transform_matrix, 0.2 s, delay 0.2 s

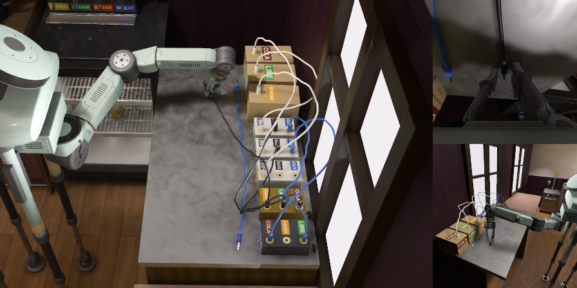R 709 391 43, -20 36 -91, -94 -34 7, 27. Base. Camera 693 -1164 1433, 2 67 -74, 100 0 3
matrix: 0.282 -0.938 -0.201 0.709 -0.868 -0.339 0.364 0.391 -0.409 0.071 -0.910 0.043; gripper: 0.027
base: 0.000 0.000 0.000

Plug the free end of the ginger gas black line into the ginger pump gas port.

matrix: 0.294 -0.934 -0.203 0.709 -0.865 -0.350 0.359 0.391 -0.407 0.070 -0.911 0.024
